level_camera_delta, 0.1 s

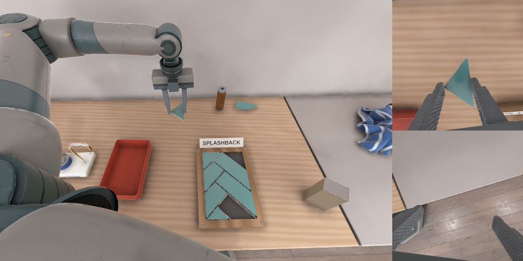R 689 306 47, 0 100 0, 91 0 -41, 128. L -76 470 469, -1 100 0, 100 1 9, 49. Base. Head 24 52. Camera 576, 0 79 61, 100 0 0

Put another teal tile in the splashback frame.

R500500500500500500500 L534497477500539499490 B500500500
